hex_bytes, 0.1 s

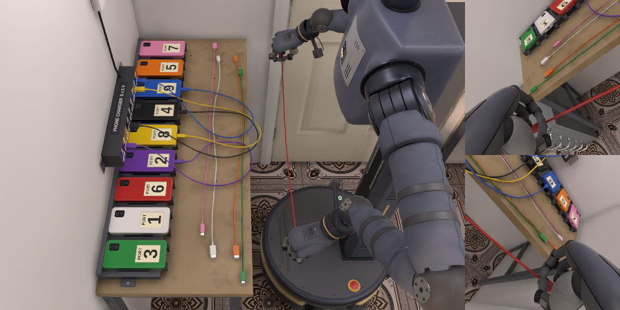R 170 1089 1169, -2 97 25, -100 -1 -4, 0, tips 17 40 107, 20 53 108, 6 46 62, -10 43 55, -22 42 51. L 170 1091 464, -1 99 -10, 99 2 10, 0, tips 18 -41 106, 19 -53 107, 7 -45 63, -10 -43 56, -22 -42 51. Base. Camera 1144, 0 82 58, 100 0 0

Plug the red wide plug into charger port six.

7DD9047AC7F07FF7CAFFF80080080080080080080080080080080080080080080080D7007B27F180282DFFF800800800800800800800800800800800800800800800800800800
